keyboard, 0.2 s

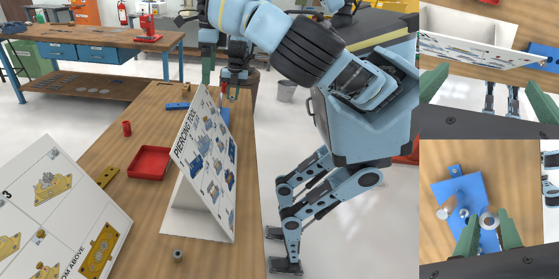R 124 427 993, 0 100 0, 99 0 -12, 27. L 8 216 670, 1 100 0, 13 0 99, 110. Base. Camera 1380, 3 56 83, 100 -5 0

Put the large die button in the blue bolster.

R> a33 f7 s39 x27
